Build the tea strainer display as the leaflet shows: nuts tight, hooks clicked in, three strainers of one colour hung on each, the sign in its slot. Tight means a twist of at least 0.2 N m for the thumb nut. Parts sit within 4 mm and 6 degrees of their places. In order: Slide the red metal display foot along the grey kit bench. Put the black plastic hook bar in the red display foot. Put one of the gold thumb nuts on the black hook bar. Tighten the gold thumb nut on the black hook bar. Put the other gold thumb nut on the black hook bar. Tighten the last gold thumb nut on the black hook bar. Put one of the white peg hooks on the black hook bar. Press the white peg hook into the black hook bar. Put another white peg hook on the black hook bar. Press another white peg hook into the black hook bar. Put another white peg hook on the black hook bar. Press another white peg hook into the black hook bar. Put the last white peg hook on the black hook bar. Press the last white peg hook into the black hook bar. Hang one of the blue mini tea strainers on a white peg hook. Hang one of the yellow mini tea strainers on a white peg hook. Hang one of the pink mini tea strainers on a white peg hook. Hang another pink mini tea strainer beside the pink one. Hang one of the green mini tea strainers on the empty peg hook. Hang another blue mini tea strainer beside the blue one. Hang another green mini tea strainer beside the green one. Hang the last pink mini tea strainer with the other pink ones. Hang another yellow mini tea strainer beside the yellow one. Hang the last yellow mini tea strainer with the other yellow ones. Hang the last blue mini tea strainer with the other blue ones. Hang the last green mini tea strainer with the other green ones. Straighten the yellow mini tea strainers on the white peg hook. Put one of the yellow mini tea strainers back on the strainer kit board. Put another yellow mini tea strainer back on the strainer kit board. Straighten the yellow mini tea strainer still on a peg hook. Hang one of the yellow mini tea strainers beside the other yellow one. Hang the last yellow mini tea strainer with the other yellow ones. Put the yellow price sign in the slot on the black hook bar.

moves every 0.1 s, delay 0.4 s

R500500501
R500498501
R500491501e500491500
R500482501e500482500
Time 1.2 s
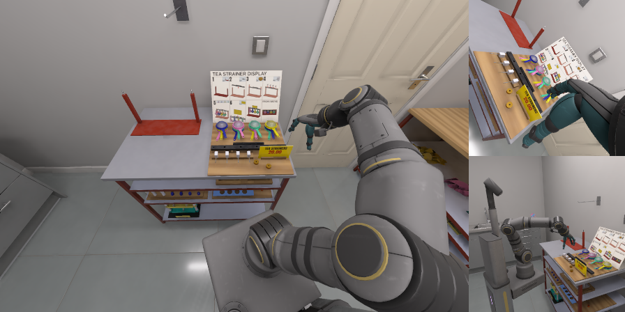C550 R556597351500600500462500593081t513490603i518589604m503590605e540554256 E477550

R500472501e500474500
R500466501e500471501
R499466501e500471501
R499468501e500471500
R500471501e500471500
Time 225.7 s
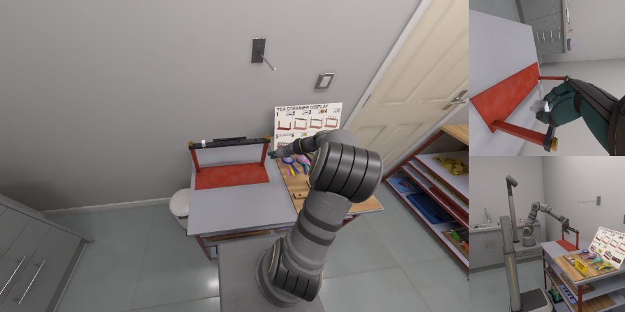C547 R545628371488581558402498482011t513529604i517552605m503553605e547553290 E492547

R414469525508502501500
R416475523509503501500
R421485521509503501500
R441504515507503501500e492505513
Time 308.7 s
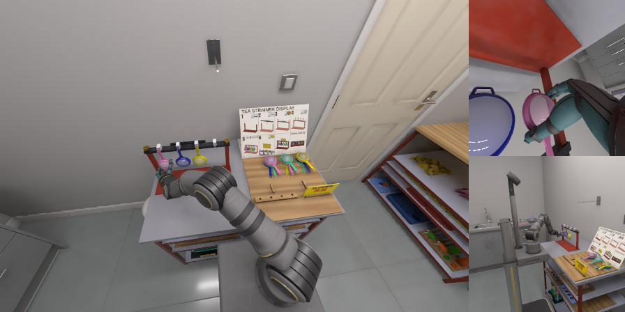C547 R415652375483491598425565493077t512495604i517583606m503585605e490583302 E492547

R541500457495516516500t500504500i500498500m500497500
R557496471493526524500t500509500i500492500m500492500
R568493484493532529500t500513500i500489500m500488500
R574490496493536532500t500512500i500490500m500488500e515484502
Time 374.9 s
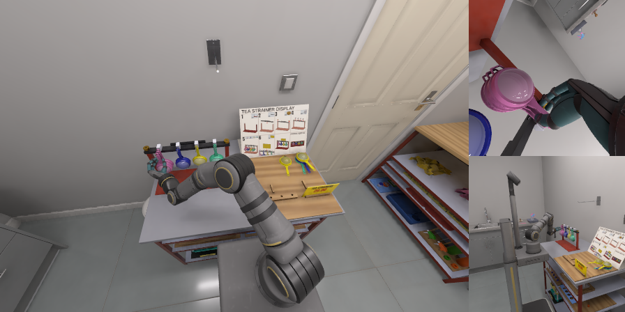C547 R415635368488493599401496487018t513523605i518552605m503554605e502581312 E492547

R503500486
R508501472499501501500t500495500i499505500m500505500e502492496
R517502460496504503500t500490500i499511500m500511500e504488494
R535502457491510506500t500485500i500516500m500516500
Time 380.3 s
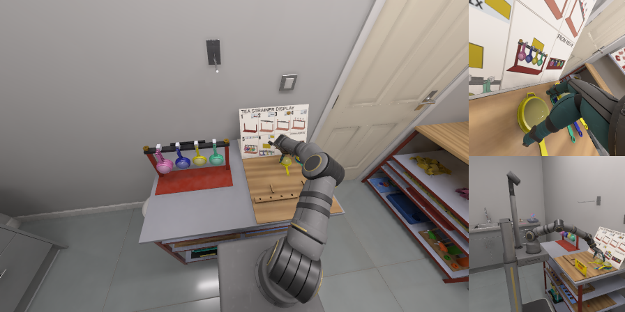C547 R579673407500600500582500558081t513491604i518587605m503588606e566590320 E492547

Rt500505501i500498501m500498500
Rt500507501i500496500m500496500
Rm500496500
Rt500505500i500497500m500495500
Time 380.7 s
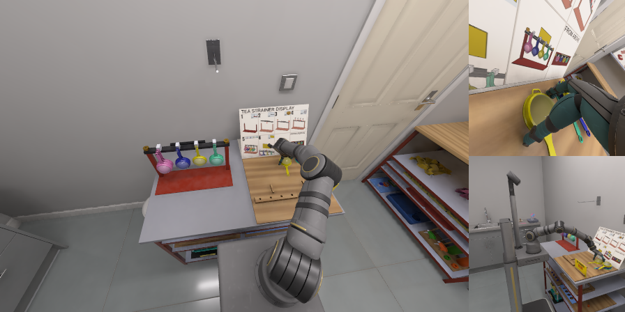C547 R579678407500600500581500558081t513491604i518587605m503588606e566593321 E492547

Rt500503500i500496500m500495500
Rt500503500i500495500m500495500
Rt500504500m500494500
Rt500499500i500501500
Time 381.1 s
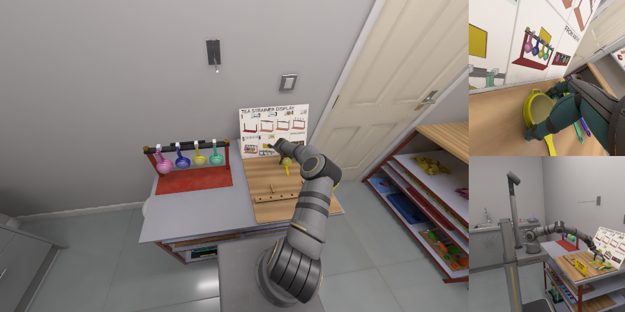C547 R579678407500600500581500558072t513499605i518582605m503586605e566593321 E492547

Rm500494500
Rm500494500
hold
Rm500499501
Rt500505501i500497501m500499501
Rt500510501i500495501m500497501
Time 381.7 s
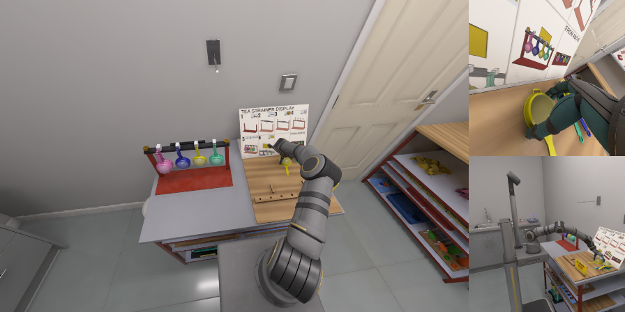C547 R579678407500600500581500558070t513499605i518581605m503581605e566593321 E492547

Rt500511501i500494501
Rt500509500m501496500
hold
Rt500507500m501495500
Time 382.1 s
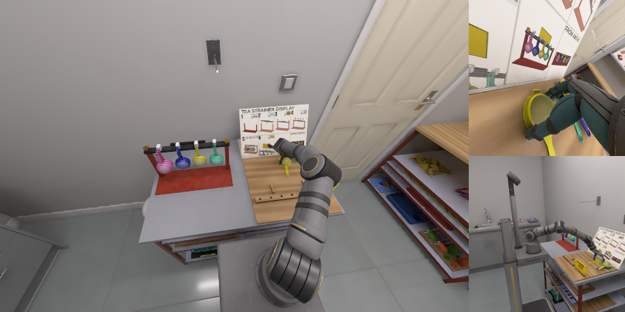C547 R579678407500600500581500558068t513499605i518580606m503580605e566593321 E492547

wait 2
R500490500t500509501i500495500m500495500
R499480500500499500500
R498466499499498498500e503483492
R493459497498496496500
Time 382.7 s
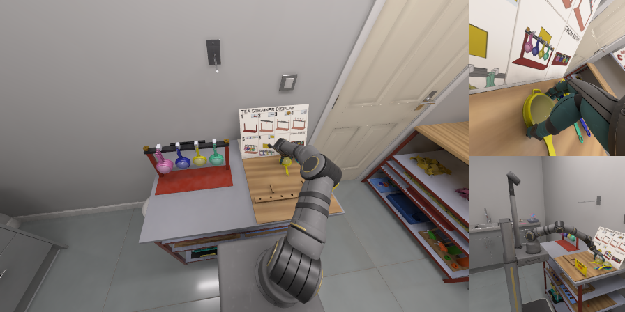C547 R579678407500600500581500558066t513501605i518578606m503580605e566593321 E492547

R478460489495488489500
R461465482491480481500
R448473474488472474500
R441481469487468470500
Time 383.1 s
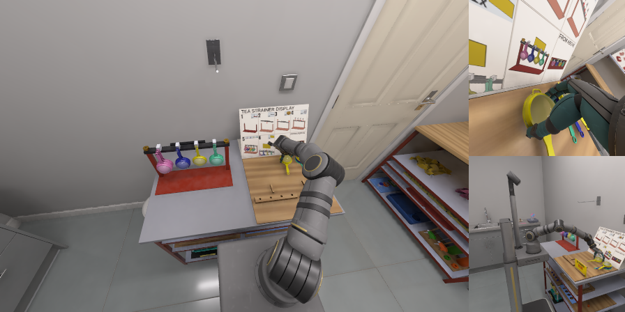C547 R579672407501600500581499559066t513500605i518578606m503579605e566590320 E492547

R438486465487466469500
R437490462488464469500
R435492460489464469500
R434494459490463470500e469481492
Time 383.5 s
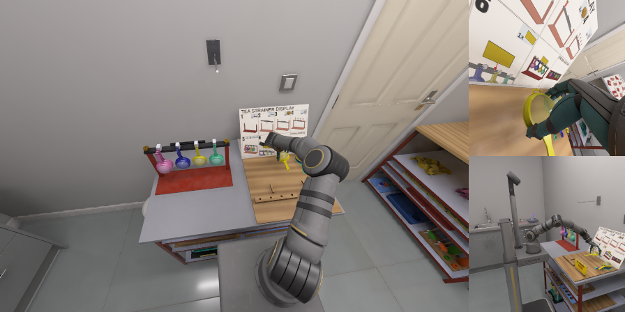C547 R568661401521597494565491575066t513500605i518578606m503579605e562580317 E492547

R433494458491462471500e470484492
R433495457491461471500e471486492
R433496456492461472500e470488493
R434496456493461472500e470491493
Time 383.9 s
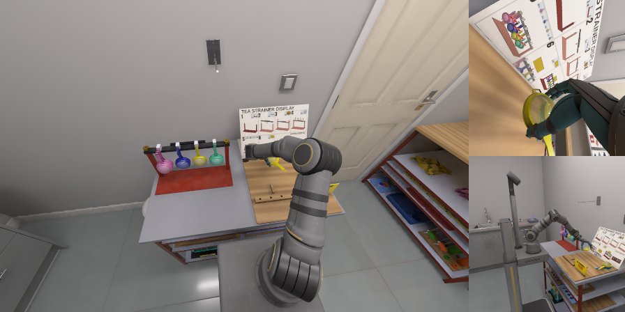C547 R549657390555584497527485595066t513500605i518578606m503579605e551571314 E492547

R435497458495461473500e471493494
R436497459495460473500e471496494
R438498462496460473500e472497495
R439498465497460473500e473498495
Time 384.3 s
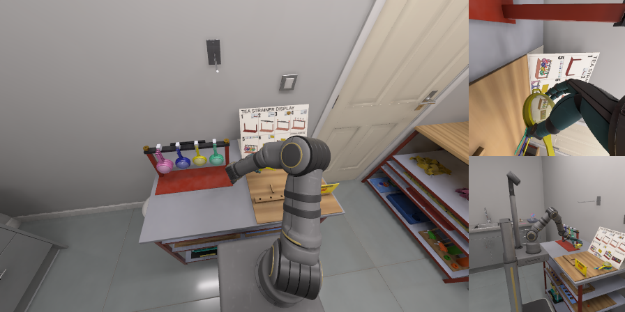C547 R528655377575563519482493598066t513500605i518578606m503579605e542566312 E492547

R440498468499459473500e475500496
R440497472500459474500
R441497477502458475500
R442496482503458476500
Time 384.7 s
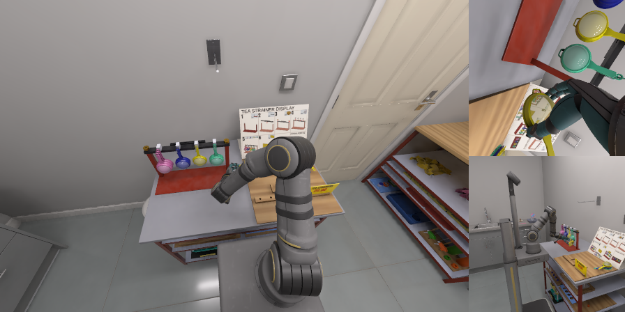C547 R508653365576542550442509581066t513500605i518578606m503579605e533564310 E492547

R445495487505457477500
R447494491506457477500
R450493497507458478500e499494493
R455494502507459478500e503495495
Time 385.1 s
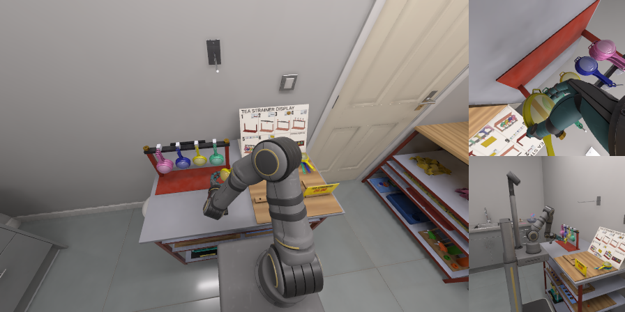C547 R488652358555522580418529549066t513500605i518578606m503579605e525564308 E492547

R463496513507465480500e506498500
R472498523506472483500e507502504
R482500528504482489500
R491502528
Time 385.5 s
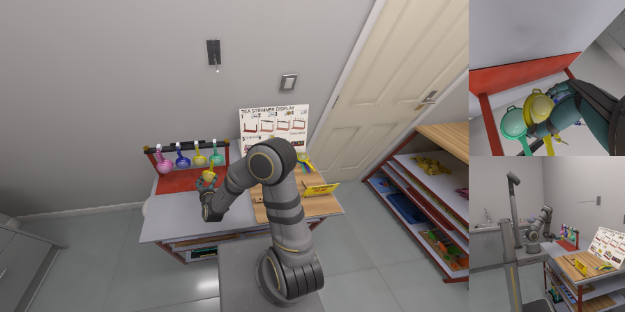C547 R470649355517507598414549511066t513500605i518578606m503579605e522562306 E492547

R497502519
R500501511
hold
hold
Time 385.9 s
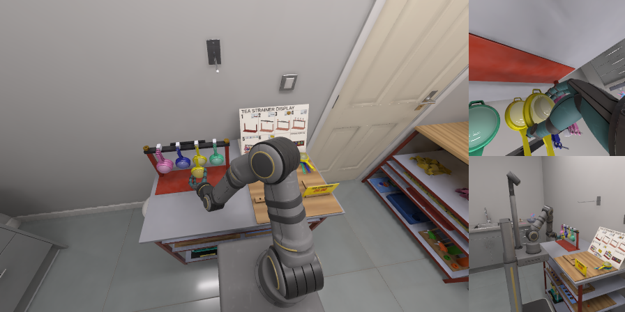C547 R460649361488500599424564491066t513500605i518578606m503579605e523562306 E492547

hold
hold
hold
R500501506501499500500
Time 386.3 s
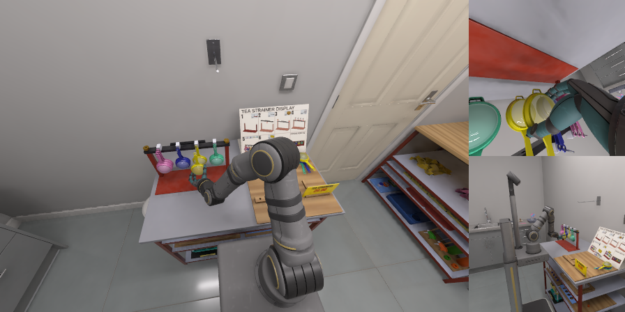C547 R459649365486500599424564489066t513500605i518578606m503579605e524564308 E492547

R499502513502498499500
R499503519
R498503522
R498503523
R498503523
R498503520501500500500
R499503515502500500500
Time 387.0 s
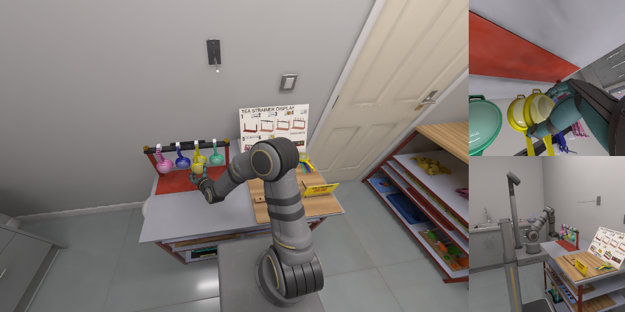C547 R459650368485499599425565489066t513500605i518578606m503579605e524565309 E492547

R500503509503500500500
R500502505
R500502503503500501500
R500502503
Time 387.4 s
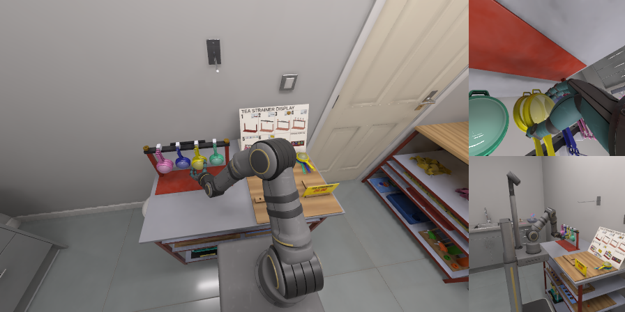C547 R458651375485498599425565489066t513500605i518578606m503579605e524568312 E492547

hold
R501501501501500500500
hold
R501500500
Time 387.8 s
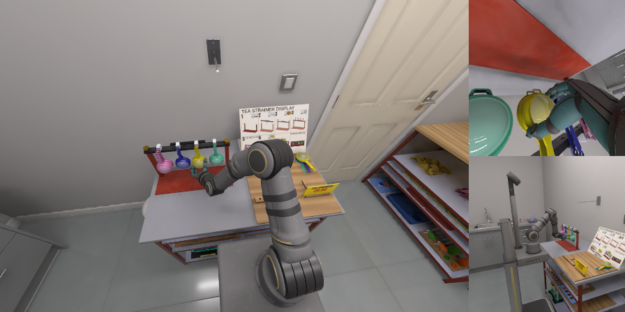C547 R458651377485495599425565491066t513500605i518578606m503579605e523570314 E492547

hold
hold
hold
Rt499507500i500496500m500497499
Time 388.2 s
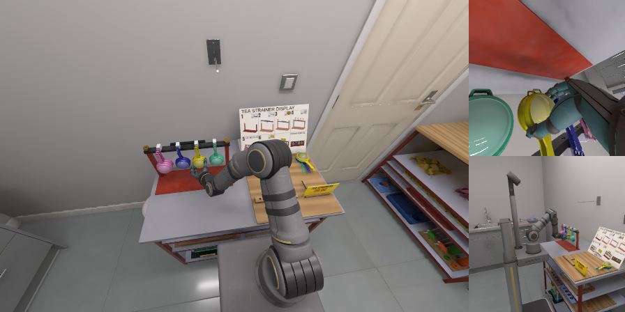C547 R458652378485494599425565493066t513500605i518578606m503579605e523571314 E492547

Rt500502500i500499500m500499500
Rt500499500i500501500m500501500
Rt500499500i500502500m500502500
Rt500498500i500502500m500502500
Rt500498500i500503500m500503500
hold
Rt500498500i500503500m500503500
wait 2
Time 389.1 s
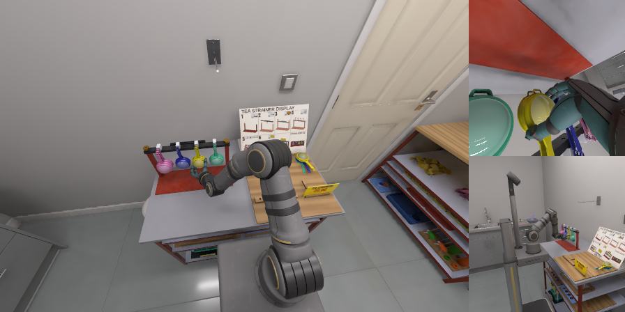C547 R458652378485494599425565493070t513498605i518580606m503581605e523571314 E492547

R501500499t500499500i500501500
R502500490
R504501479e501496497
R508502464500501501500e500493494
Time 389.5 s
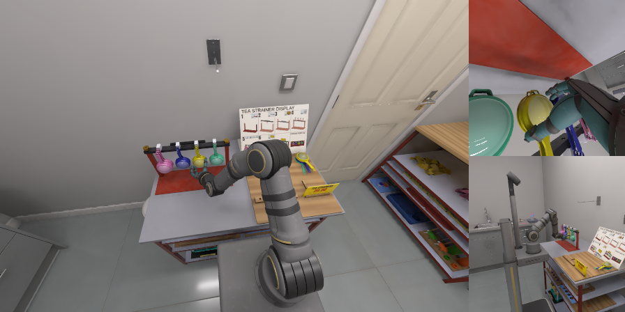C547 R458652378485494599425565493076t513495605i518583606m503584605e523571314 E492547

R514503454499505503500e499492493
R527503456498515509500
R541503465496527516500t500503500i500498500m500497500
R555502479496536521500t500508500i500492500m500491500
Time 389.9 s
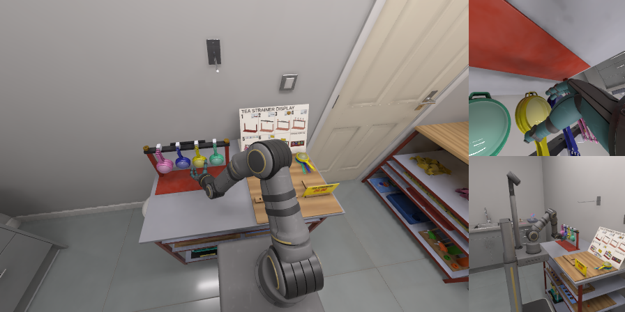C547 R458652374485494599425565492077t513495605i518584606m503584605e523570314 E492547

R564501490496542523500t500512500i500489500m500488500e505506507
R571499498498544523500t500511500i500489500m500488500e510506508
R573497504499545522500t500511500i500490500m500488500e515505508
R575495509501545523500t500511500i500489500m500488500e520503507
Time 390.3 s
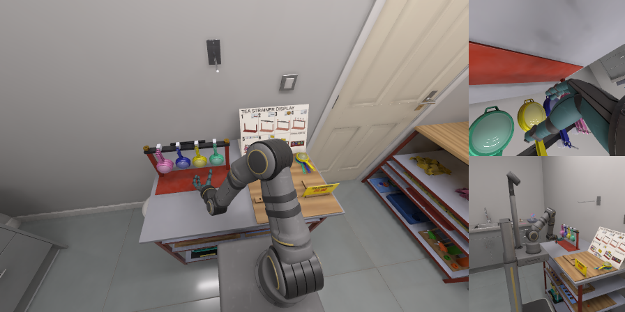C547 R467653361502496600418557504074t513496605i518583606m503583605e522568312 E492547

R576494514502545524500t500511500i500489500m500490500e524500505
R576493518503544525500i500495500m500495500e528498502
R575492522504544526500t500503500i500495500m500497500e531496499
R574491526506543526500t500499500m500499500e533495496
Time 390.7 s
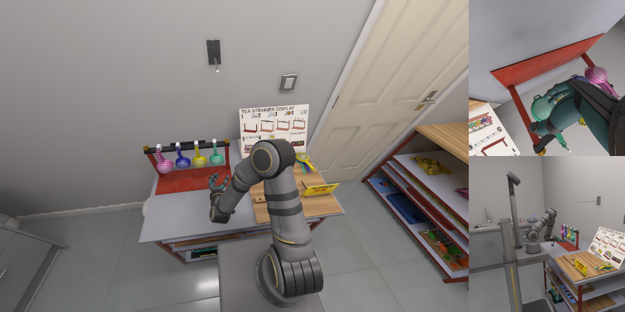C547 R490654360546505589417537541047t513509605i518570606m503568605e525569314 E492547

R574491528507543527500t500504499i500494499m500497500e534494494
R575491529508542527500t500502500i500499500m500499500e534495493
R575491529508541527500e534495492
R576490530509541527500i500502500e533496491
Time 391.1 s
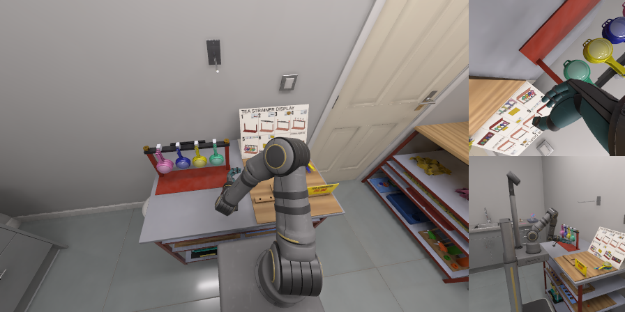C547 R514652365578520559438515577031t513518605i518561606m503561605e533569315 E492547

R577490530510540527500e532498491
R578490530512540527500e531501491
R578490529513539527500e531504492
R579490528514538528500e532506492
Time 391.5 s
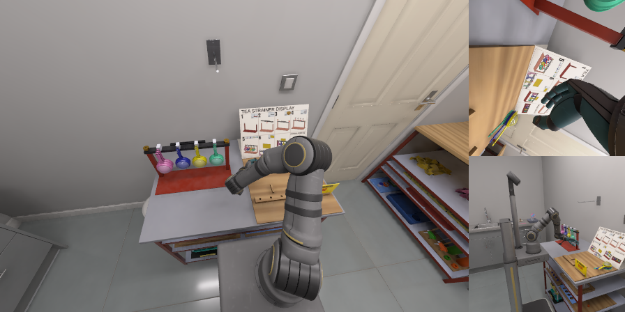C547 R538650372588542522478496597027t513519605i518559606m503559605e544567313 E492547

R578490527515537528500e532509494
R578491525516536529500e533512495
R576493523517535530500
R574496521519534530500
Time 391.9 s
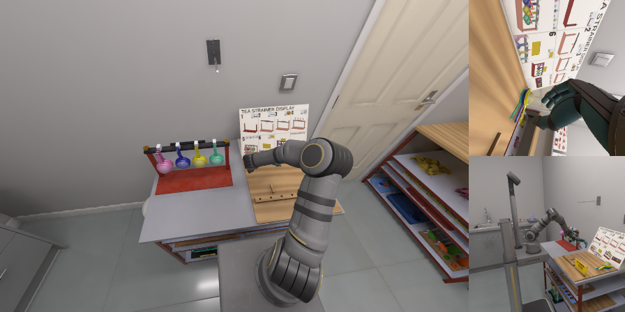C547 R561648381575566492524484596028t513519605i518560605m503559605e554567310 E492547

R573499520520533530500
R571505518522531530500
R567512515521529528500
R551526510517522521500
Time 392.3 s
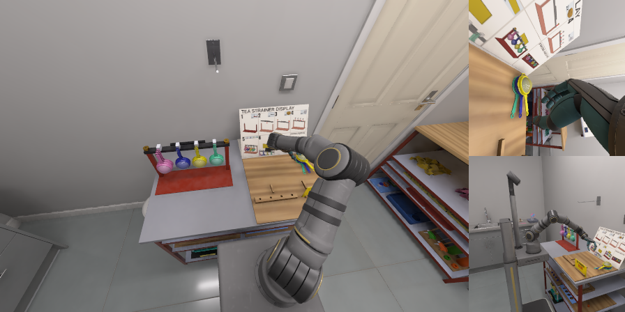C547 R584646388544588481565484575028t513519605i518560605m503559605e564571309 E492547

R533537506511514513500
R515541503506507506500
R506536501
R501523500
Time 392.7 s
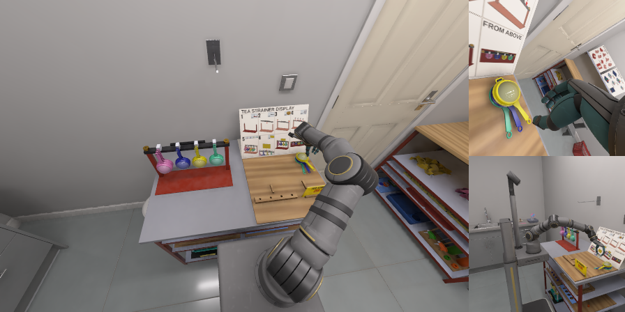C547 R605649394508599493589496545028t513519605i518560605m503559605e574579308 E492547

R500512500
hold
hold
hold
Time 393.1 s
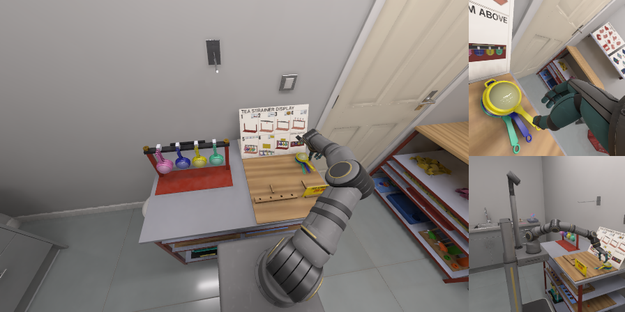C547 R611661395500600500593500537028t513519605i518560605m503559605e578587310 E492547

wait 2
R499507501t500502500i500499500
R499515501t500507499i500497500m500498500
R499523501t500503500i500498500
R499526500t500503499m500499500
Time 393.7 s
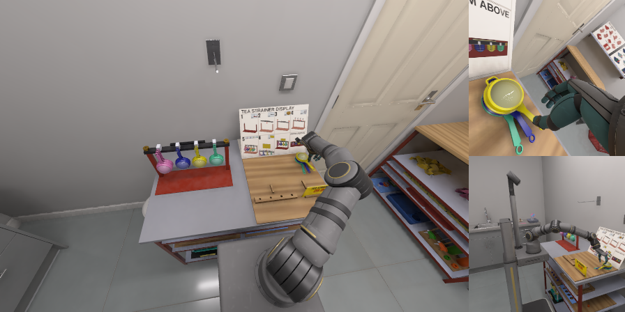C547 R611663395500600500593500537028t513519605i518560605m503559605e578588310 E492547

R499524500t500499500i500499500m500499500
R499521500m500499500
R500513500
hold
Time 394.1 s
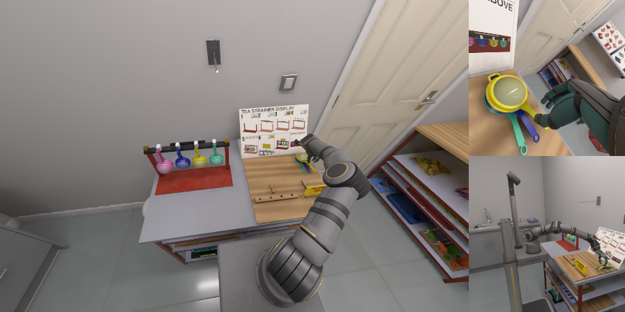C547 R610667396500600500593500537022t513523604i518558605m503558605e578590311 E492547

hold
Rt500502500i500497500m500497500
Rt500504500i500495500m500495500
hold
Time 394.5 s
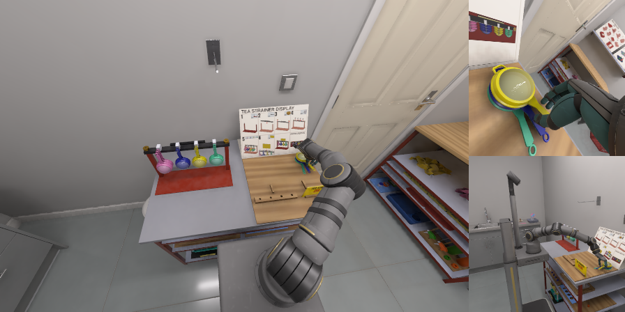C547 R610673396500600500593500537022t513523604i518557605m503557605e578593313 E492547

Rt500504500i500495500m500495500
Rt500504500i500495500m500495500
Rt500499500i500495500m500495500
Rt500502499i500498499m500500499
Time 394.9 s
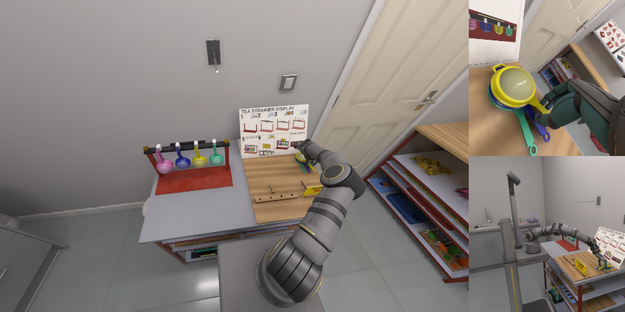C547 R610674396500600500593500537016t513525604i518554605m503554605e578594313 E492547

Rt500507498i499497498m500500499
Rt501513497i499496498m500500499
Rt501511497m500498499
Ri500494498m501497499
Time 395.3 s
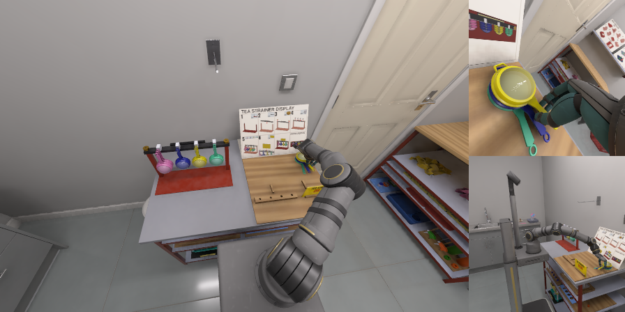C547 R610674396500600500593500537013t513525605i518550606m503550606e578594313 E492547

Rm501496499
hold
hold
R500489500
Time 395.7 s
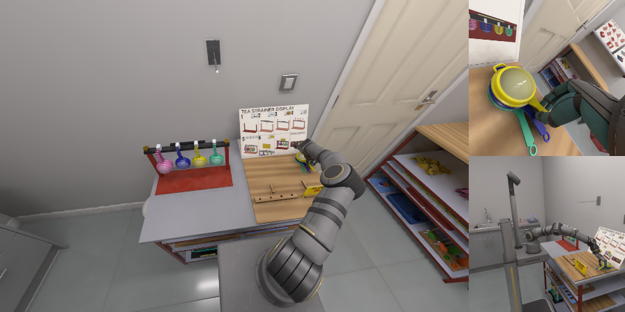C547 R610674396500600500593500537011t513528604i517551605m503551605e578594313 E492547

R499478500500499500500
R495465500499498499500e500482491
R487458498497495496500e497476490
R466458494493488489500
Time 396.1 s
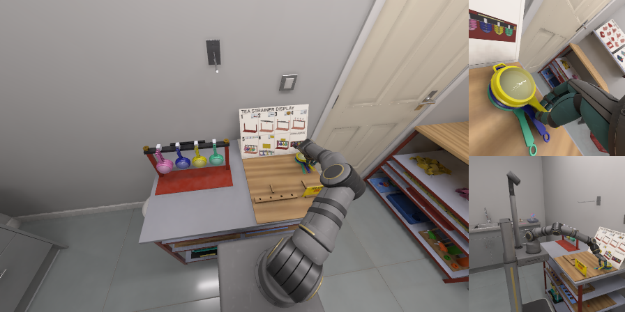C547 R610674396500600500593500537011t513527604i518550605m504551605e578594313 E492547

R443462489488479481500
R423470483485471474500
R413477477484466471500
R408483473485464470500e460462495
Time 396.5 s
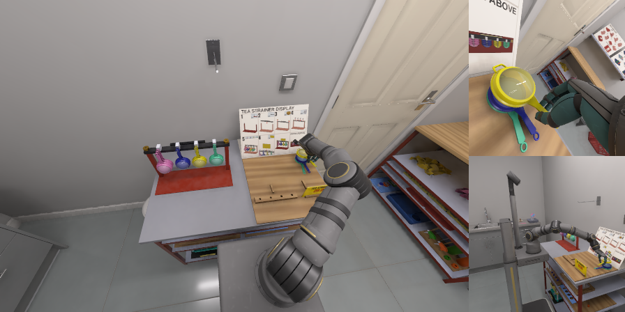C547 R608663395502600499592499539011t513527604i518550605m504551605e578589311 E492547

R407487470487463471500e461468495
R406489469490462472500e462474495
R406489468491461473500e462477496
R406490468493460474500e463481496
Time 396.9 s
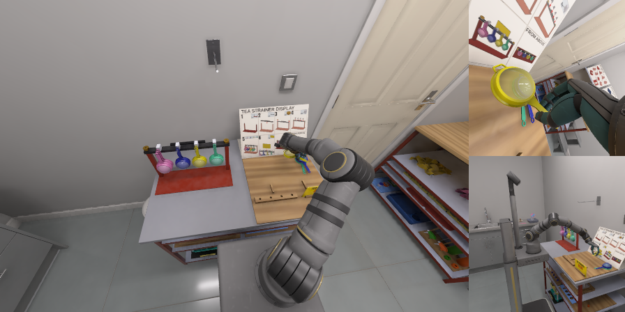C547 R587654390530595489573484566011t513527604i518550605m504551605e569575309 E492547

R407490468494460475500e464485497
R408491467496459476500e465489499
R409491467497459476500e465492500
R409491468499458476500e466495501
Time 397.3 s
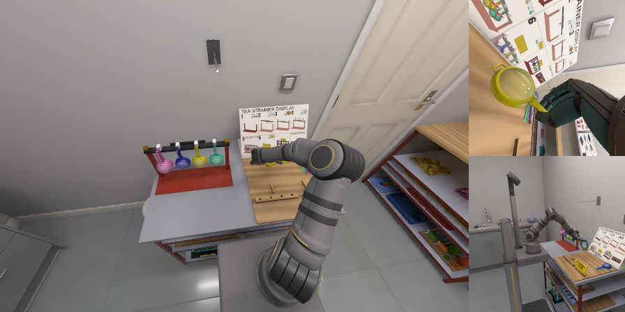C547 R558649381560580498534476591011t513527604i518550605m504551605e557566307 E492547

R410492470501458476500e465499503
R410491472503457477500e467501503
R411489475506456478500e469502502
R414488478509455480500e473501500
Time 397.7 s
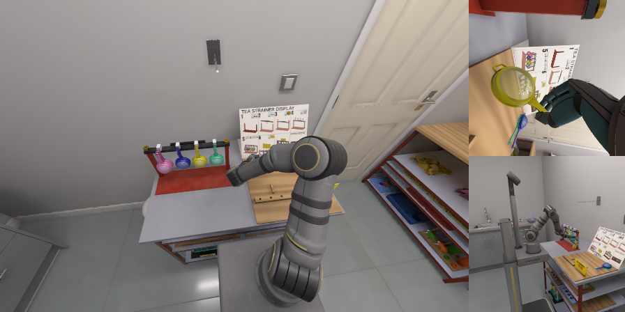C547 R530646371574561526485478596011t513527604i518550605m504551605e546562306 E492547

R418486482512454482500e478501499
R424484486514453485500e484499497
R431483490516453487500e491498497
R439483492517453488500e497497497
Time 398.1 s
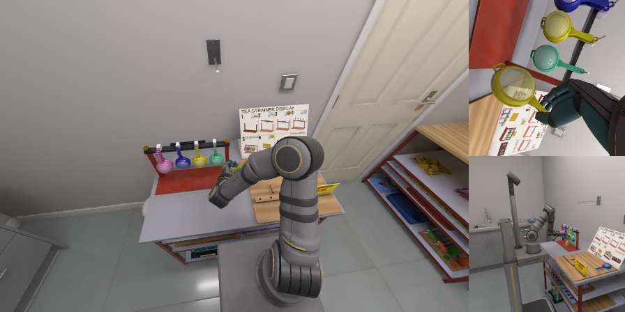C547 R501642364567541562438484577011t513527604i518550605m504551605e536561307 E492547

R447485495518455489500e501498498
R457489502516460490500e505501502
R468494511513467491500
R481499520509479494500
